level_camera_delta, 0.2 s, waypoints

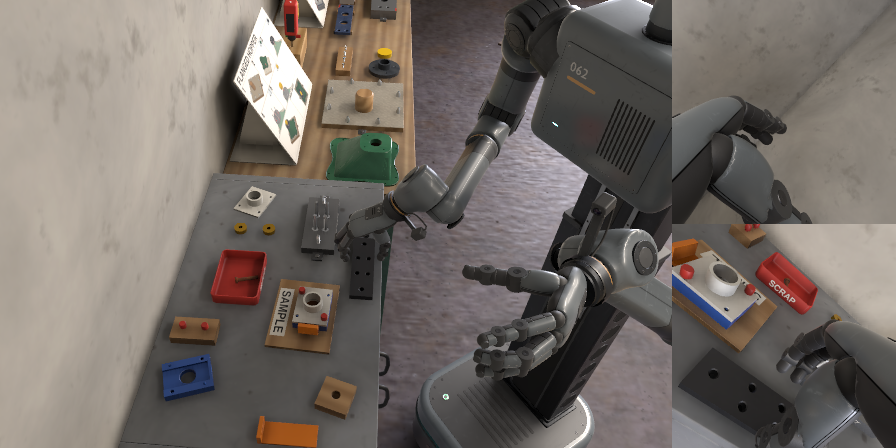R 73 939 831, 0 100 2, -100 0 8, 58, tips 17 10 124, 27 84 124, 6 84 124, -13 40 66. L 172 533 392, -100 7 4, 5 13 99, 96, tips 17 13 122, 29 -106 123, 6 -107 125, -18 -107 121. Base. Camera 1890, 1 71 70, 100 -1 0

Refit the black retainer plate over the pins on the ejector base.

R500512500499500500501t500500500i500500500m500500500r500500500 L500500500 B500500500
